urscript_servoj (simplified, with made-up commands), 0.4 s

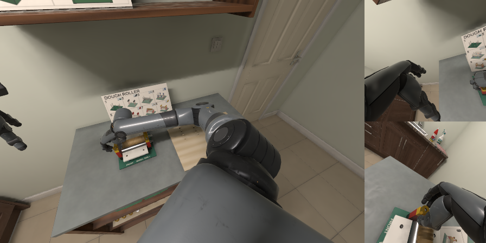R joints 37 50 -51 100 60 -49 1, 597 -120 130, 0 0 -100, 66 75 1, 31, tips 17 23 123, 26 70 124, 6 71 124, -13 40 63. L joints 92 57 -67 92 -107 79 -124, 604 58 430, 0 0 -100, -100 0 0, 96, tips 17 13 122, 29 -106 123, 6 -107 125, -18 -107 121. Torso joints 757. Base. Head -53 47. Camera 99 -63 711, 41 -54 -73, -80 -61 0
right: servoj([0.6485, 0.8715, -0.8919, 1.7488, 1.0403, -0.8557, 0.0122])
right: rq_move(172)
right: set_thumb([0.017, 0.023, 0.123])
right: set_index([0.026, 0.070, 0.124])
right: set_middle([0.006, 0.071, 0.124])
right: set_ring([-0.013, 0.040, 0.063])
left: servoj([1.6051, 1.0025, -1.1684, 1.6064, -1.8745, 1.3791, -2.1641])
left: rq_move(0)
left: set_thumb([0.017, 0.013, 0.122])
left: set_index([0.029, -0.106, 0.123])
left: set_middle([0.006, -0.107, 0.125])
left: set_ring([-0.018, -0.107, 0.121])
set_torso([0.757])
set_base([0.000, 0.000, 0.0000])
set_head([-0.9203, 0.8202])

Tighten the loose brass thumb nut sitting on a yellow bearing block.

right: servoj([0.7011, 0.8764, -0.9041, 1.6920, 1.2350, -0.8632, -0.2401])
right: rq_move(173)
right: set_thumb([0.017, 0.022, 0.123])
right: set_index([0.026, 0.071, 0.124])
right: set_middle([0.006, 0.070, 0.125])
right: set_ring([-0.013, 0.040, 0.066])
left: servoj([1.6046, 1.0011, -1.1688, 1.6035, -1.8746, 1.3781, -2.1657])
set_base([0.000, 0.000, 0.0005])
